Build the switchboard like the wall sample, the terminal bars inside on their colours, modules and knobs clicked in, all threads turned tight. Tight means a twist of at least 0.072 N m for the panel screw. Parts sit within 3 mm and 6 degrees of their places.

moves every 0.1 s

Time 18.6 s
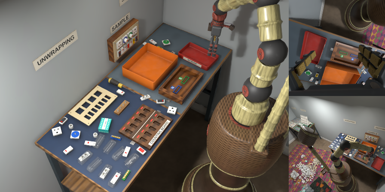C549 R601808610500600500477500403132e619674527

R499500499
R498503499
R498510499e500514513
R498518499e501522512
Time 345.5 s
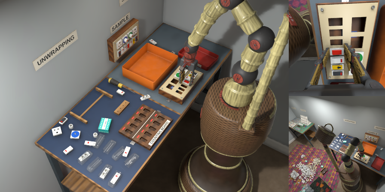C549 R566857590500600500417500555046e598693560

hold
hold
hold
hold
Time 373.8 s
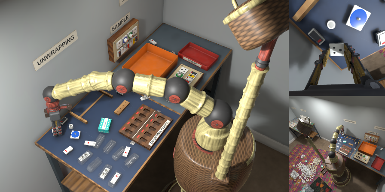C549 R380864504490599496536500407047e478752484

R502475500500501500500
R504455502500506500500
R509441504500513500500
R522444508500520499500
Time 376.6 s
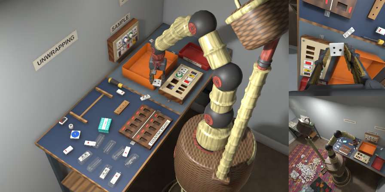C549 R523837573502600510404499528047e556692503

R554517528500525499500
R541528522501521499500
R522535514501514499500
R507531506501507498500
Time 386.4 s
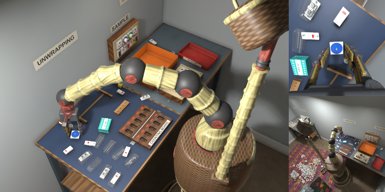C549 R406861498500600500400500506056e488733479

R499512499
hold
hold
hold
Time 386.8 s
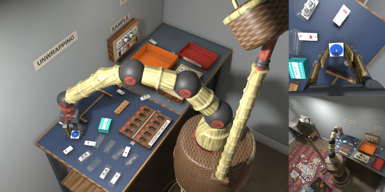C549 R406864498500600500400500506056e488735479

R500501499
R500501499500500500460
R499501499500500500460
R499501499500500500460
hold
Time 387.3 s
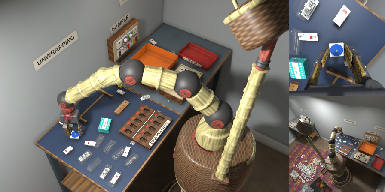C549 R406864498500600500400500506049e488734479

R500501499500500500460
R499501500500500500490
R499501500500500500490
R499501499500500500490
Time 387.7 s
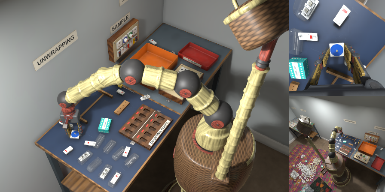C549 R406864498500600500400500506047e488734479

hold
hold
R499492499
R499476499
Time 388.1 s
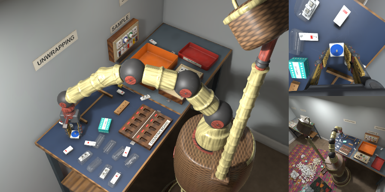C549 R406862498500600500400500506047e488734479

R500456501500501500500
R503443502500503499500
R514444509500504499500
R530457519500505499500
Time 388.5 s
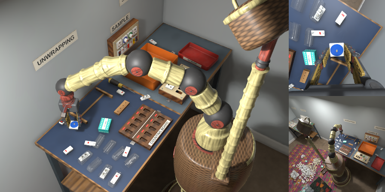C549 R410841500499600500400499510047e495721479

R544476529500506499500
R552490535500506499500
R554499536500506499500
R555502536500505499500
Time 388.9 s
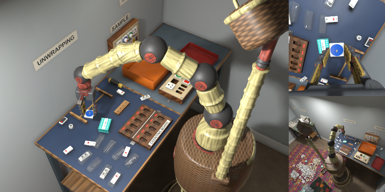C549 R430837514499600499402499518047e509709484

R554502536501505499500
R555502537501506499500
R554501537501506499500
R555502537500506499500
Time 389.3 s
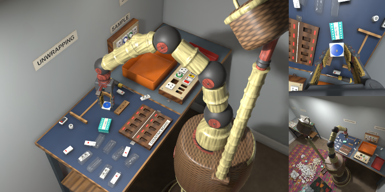C549 R453837529499600500403499525047e522701490

R554501536500505498500
R555502536500505498500
R554501537501505499500
R555501537501506499500
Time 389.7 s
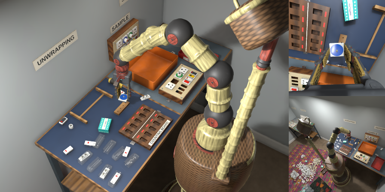C549 R475837544499600499405499532047e533697496

R555501536501506499500
R554501536501505499500
R554501537501505499500
R554501537501505498500
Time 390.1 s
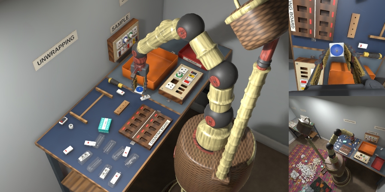C549 R497837559499600499408499539047e544694501

R554501537501506499500
R554501537501506499500
R555501537500506499500
R555501537501505498500
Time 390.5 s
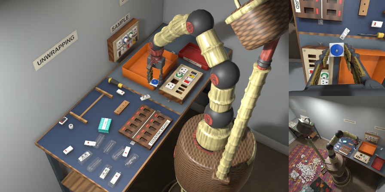C549 R519838574499600499412499547047e554694507

R555501537501505499500
R554501537501505499500
R552506536501506499500
R549516533501505498500
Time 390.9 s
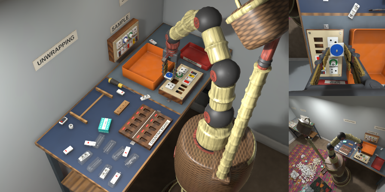C549 R541839589499600499415499553047e562695515

R537528525501504498500
R519535513500503499500
R504530504
R498516500
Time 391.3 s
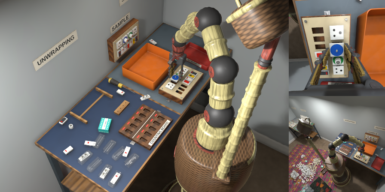C549 R549851594500600499417500556047e565702524

hold
R499500499
hold
hold
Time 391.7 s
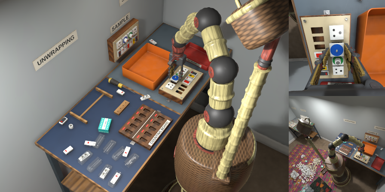C549 R549851594500600499417500556047e565703525

R498503500
R497505499501500499500
R498506498
R498505499
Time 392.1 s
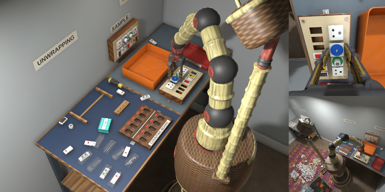C549 R549853594500600500417500556047e564703525

R499504499
R499504499
hold
hold
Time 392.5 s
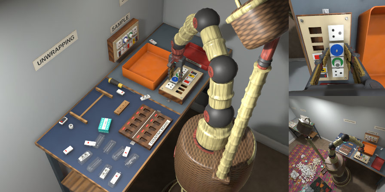C549 R549854594500600500417500556047e564704526

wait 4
R498499499
hold
hold
hold
R499503499
